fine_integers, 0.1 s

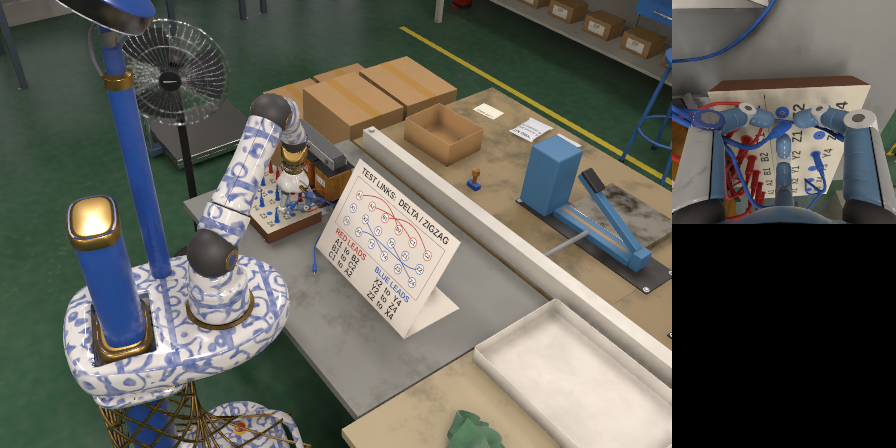R 340 411 76, -6 1 -100, -97 25 6, 26, tips 0 -21 133, 18 10 132, -18 10 132. Base. Camera -19 -1106 1359, 24 72 -65, 95 -30 1
34039,41091,7568,18937,-24562,-677,2557,0,-2084,13263,1777,1025,13229,-1837,1017,13235,0,0,0

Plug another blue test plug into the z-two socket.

34004,41436,7455,18509,-23996,-2079,2591,0,-2049,13257,1745,994,13293,-1818,1092,13271,-5,-1,0
